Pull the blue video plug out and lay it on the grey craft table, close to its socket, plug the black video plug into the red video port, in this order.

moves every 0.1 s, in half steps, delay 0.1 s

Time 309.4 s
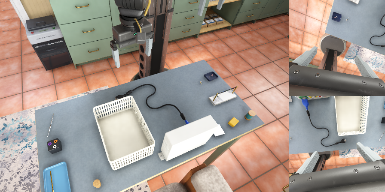C553 R498603368500600500415500448110e454504401 L582600450500600500415500448110e637502462

hold
R500496500 L500496500
R500484500e500484500 L500484500e500484500
R500468500e500468500 L500468500e500468500
R501452502e500454500 L501454502e500454500
R501444502e499448502 L501444502e501448504
R501444502e499448504 L501444502e501446504
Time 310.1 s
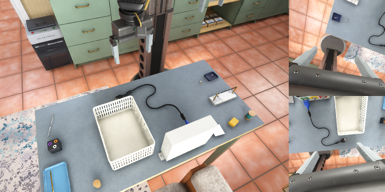C553 R498597368500600500415500448110e454496401 L582593450500600500415500448110e637494462

R500448500e501450502 L500448500e501450502
R500452500e500452500 L500452500e500454500
R500454500e500454500 L500454500e500454500
R500454500e500454500 L500454500e500454500
R500454500e500454500 L500454500e500454500
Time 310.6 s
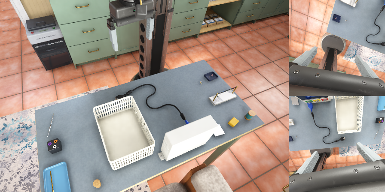C553 R498584368500600500415500448110e454484402 L582581450500600500415500448110e637482463

R500454500e500454500 L500454500e500454500
R501456502e500456500 L501456502e500456500
R501462502e501460498 L502464501e499460496
R500474500e500470494 L502476499e500472494
R500490500
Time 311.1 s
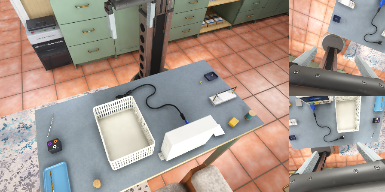C553 R498574368500600500415500448110e454474401 L582571450500600500415500448110e637472462

hold
hold
hold
hold
hold
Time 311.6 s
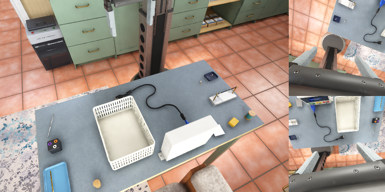C553 R498574368500600500415500448110e454474401 L582570449500600500415500448110e637472462

R498500499
R490504495498502499500
R478508488493502498500
R466514483490504495500
R454520480486504494500
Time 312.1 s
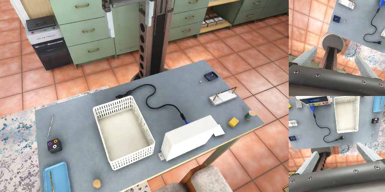C553 R495575366501600497414499449110e450476402 L583570449500600500415500448110e637472462

R444530479484506494500
R437540479481506493500
R438550481481506493500
R442562486479504494500e421594530
R450574494480502496500e426608531
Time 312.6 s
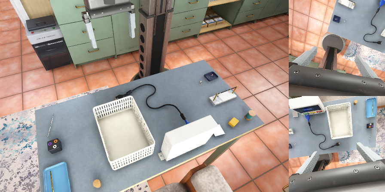C553 R481584361507598483412498453110e432491409 L582570450500600500415500448110e637472462

R466588500480502496500e435626528
R489594497479506494500e449632526
R515602495478512488500e462646520
R546600495479514485500e483648513
R579594497478512483500e507650504
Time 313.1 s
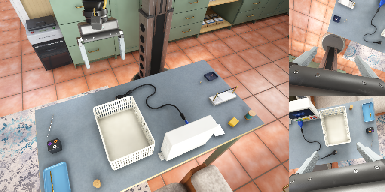C553 R477606360512593466409496459110e421524415 L582570450500600500415500448110e637472462

R602584499479508485500e531644493
R624572503480506487500e547634482
R635552504482502489500e563618473 L501500502
R638534507483498491500e571600471
R636520509483496491500e574586470
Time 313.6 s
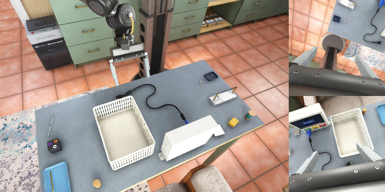C553 R504624360519585451407500463110e432555410 L582570450500600500415500448110e636472462

R624508511483494492500e573568472
R608500512486494494500e565552474
R588494509488494495500e558536478
R567492507491496497500e547524482
R541494504e530514487
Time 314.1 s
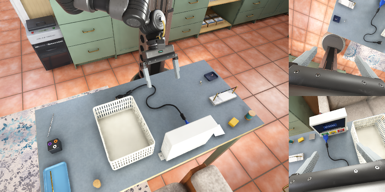C553 R531625362526578442409500459110e448568404 L582570450500600500415500448110e636472462

R520496503498498499500
hold
hold
hold
hold
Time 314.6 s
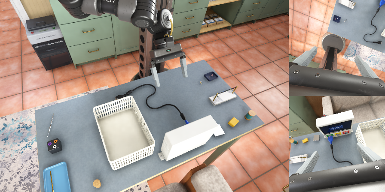C553 R535625362527576441409500458110e449568403 L582570450500600500415500448110e636472462

R508514493502500501460
R519530486505500503460
R531546478507500504460
R538556472509502503468
R544566466512502505500
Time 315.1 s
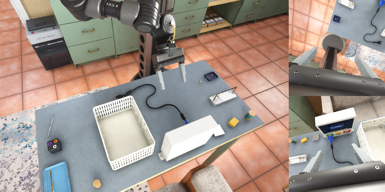C553 R539631359526579444409500458069e456573402 L582570450500600500415500448110e636472462

R549576462512502507500
R554582459514500506500
R554586459514500506500
R552586457512500507500e592522487
R550586458512502505500e595518489
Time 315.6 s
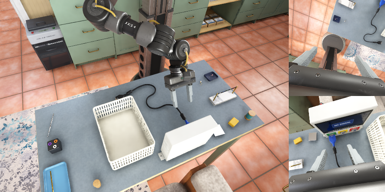C553 R551650349521586454409500459059e476581400 L582570450500600500415500448110e636472462

R542578460e586514493
R535574464502500501500
R522562468
R515552473
R509540481
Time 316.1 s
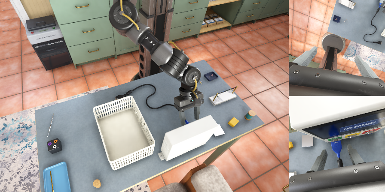C553 R559669340519589457409500459059e494584399 L582570450500600500415500448110e636472462

R506530486 L500500500
R504516493
hold
R500500500
R498498501500500500460
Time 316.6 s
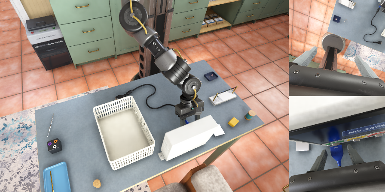C553 R561674338519588457409500459059e498585400 L582570450500600500415500448110e637472462

R498498501500500500460
R500500500500500500460
hold
R502500499500500500460
R500498500500502500466
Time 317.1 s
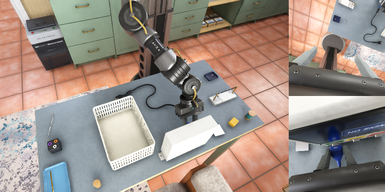C553 R560674338519588457409500459033e498585400 L582570450500600500415500448110e637472462

hold
hold
hold
hold
hold
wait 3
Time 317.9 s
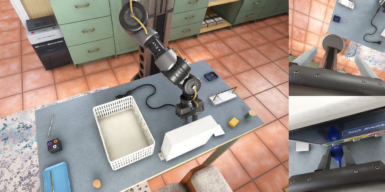C553 R561674338519588457408500460033e498585400 L582570450500600500415500448110e637472462

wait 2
R497498505
R495500510501500502500
R492502515
R491502519502498501500
R490502522
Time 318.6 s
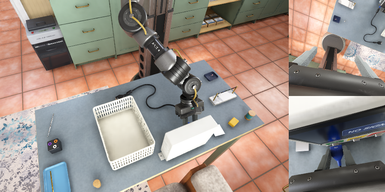C553 R560674338519588457408500460033e497586400 L583570449500600500415500448110e637472462

R490502524
R490502522
R492502515
R496500507
hold
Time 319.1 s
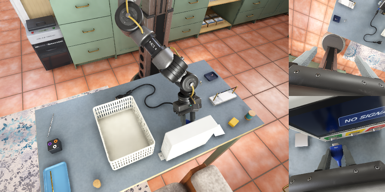C553 R558674342519589458409500459033e494586401 L582570450500600500415500448110e636472462

R498498507
R497498509
R485498506498500499500
R477502499498498499500
R464504492500494500500
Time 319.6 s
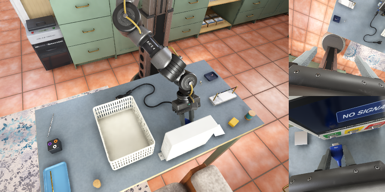C553 R556674342519588457409500459033e491587401 L582570450500600500415500448110e637472462

R457508488500490500500
R451514483500486500500
R451520481500484500500
R459522481500486500500
R470524482500490500500
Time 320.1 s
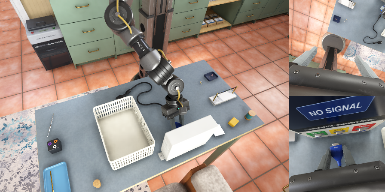C553 R545678339523589460414500450033e485585401 L582570450500600500415500448110e637472462

R484524488500494500500
R494520495
hold
R501504502
hold
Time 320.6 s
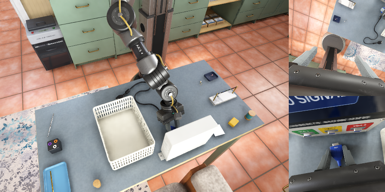C553 R543682337524589460415500448033e487586401 L583570450500600500415500448110e637472462

hold
hold
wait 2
R500502500
hold
hold
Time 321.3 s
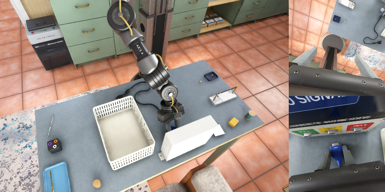C553 R543682337524589461415500448033e488586401 L582570450500600500415500448110e637472462

hold
R501502502500500500525
hold
hold
hold
hold
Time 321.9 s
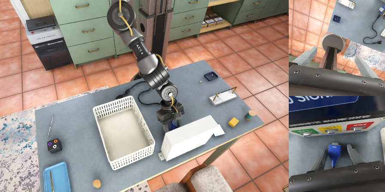C553 R543682337524589461415500448058e488586401 L582570450500600500415500448110e637472462

hold
R500498500
R494480508e473488493
R487462519
R479450535500510500500
R473456550500520500500
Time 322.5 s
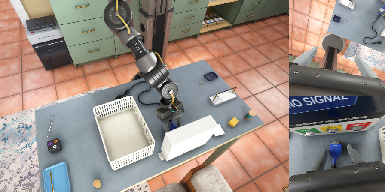C553 R542677340524589460415500448058e479584401 L583570450500600500415500448110e637472462

R468466560500532500500
R467478564500538500500
R468488568500542500500
R466494569500542500500e465516531
R465498571500542500500
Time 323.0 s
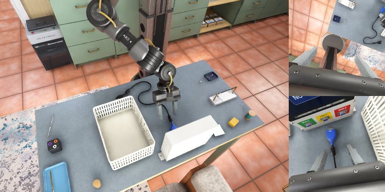C553 R535671355512589455403500474058e467586408 L582570450500600500415500448110e637472462

R462498568498540501500
R459500566498540501500
R454500564500540500500
R447500560500540500500
R440500551500540500500
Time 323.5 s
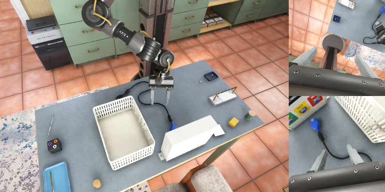C553 R525670371497588454400500508058e460592418 L582570450500600500415500448110e637472462

R434500545501542502500e473520548
R430500538501542502500e474520552
R426498530500540500500
R422500525500540500500
R422500519500542500500
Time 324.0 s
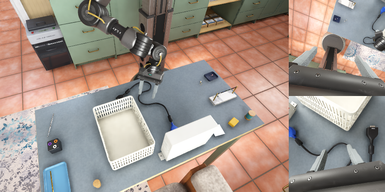C553 R508670381481589458409500541058e453596432 L582570450500600500415500448110e637472462

R423500515499542502500
R420498513499540502500
R420498513499540502500
R427498513500538500500
R439500512500532500500
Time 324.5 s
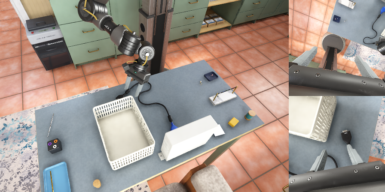C553 R489670385467588466428500569058e450601447 L582570450500600500415500448110e637472462

R461498508500520500500
hold
hold
R502500499
hold
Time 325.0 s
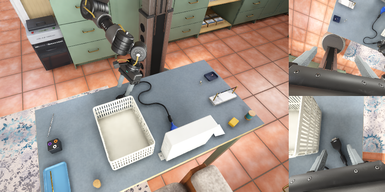C553 R483670386464589471437500577058e450602451 L582570450500600500415500448110e637472462

R497508497498492501500
R489522491498480501500
R483536484501470502500
R480546483502466501500e454432416
R482546482500470500500
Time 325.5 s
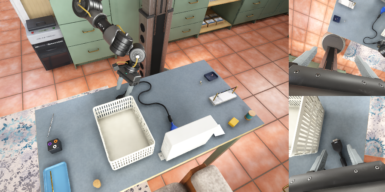C553 R481675384467588465427500568058e442592439 L582570450500600500415500448110e637472462

R483538484
R491526490
R497512497
R500504500
hold
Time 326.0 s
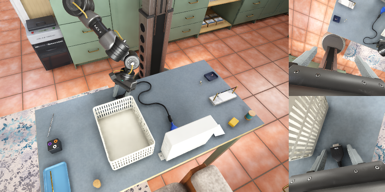C553 R478682381471588462420500560058e440588433 L582570450500600500415500448110e637472462

R500500500500500500460
R500500500500500500460
R500500500500500500460
R500500500500500500460
hold
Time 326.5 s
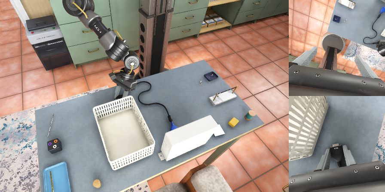C553 R478682381471588462420500560033e440588433 L582570450500600500415500448110e637472462

hold
hold
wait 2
R501478502
R507460502
R533452499
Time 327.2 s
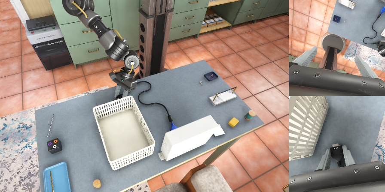C553 R478678381472588462420500560033e439587434 L582570450500600500415500448110e637472462

R564462498
R593474497500498500500
R603486496501494502500e571548493
R602494491500482500500e560524470
R590496486500470500500e541500450
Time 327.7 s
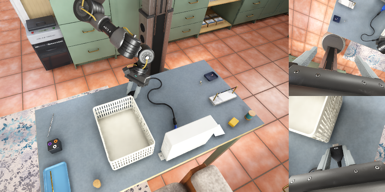C553 R498673380473588461417500556033e451596434 L583570450500600500415500448110e637472462

R579498477500462500500
R573500466500458500500
R567500453502458499500
R558500443501460498500
R547500434499460498500
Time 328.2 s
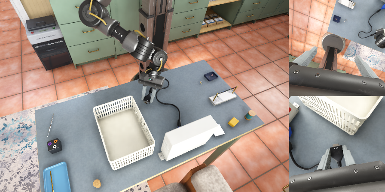C553 R515673371487588454403499526033e459592419 L582570450500600500415500448110e636472462

R538500430499460498500
R530500426500460500500
R525502424500460500500e518470455
R525502424500458500500e521470458
R526500426499460498500e524474462
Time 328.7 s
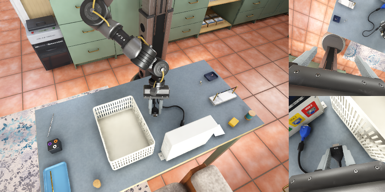C553 R523673353503588452400499492033e463585408 L582570450500600500415500448110e636472462

R528500427499460498500
R528502427500460500500
R529502431500466500500
R531500435500474500500
R526500448500486500500
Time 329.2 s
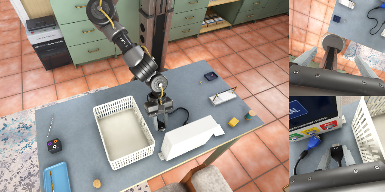C553 R529674335518588455407500462033e473581401 L582570450500600500415500448110e636472462

R522500460
R510500478
hold
hold
hold
